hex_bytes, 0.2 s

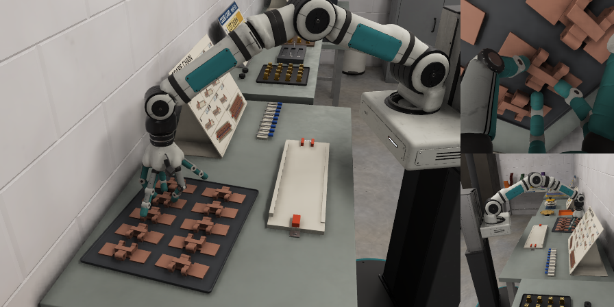R -179 680 978, -2 100 -6, -80 2 60, 42, tips 0 -28 147, 113 -37 129, 18 25 147, -17 23 147, -113 -37 129. Base. Camera 703, -1 50 87, 100 2 0

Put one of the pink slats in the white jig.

800800800800800800D5180080E7F97C681682F7F27F87F280D7F47F583281582D800800800
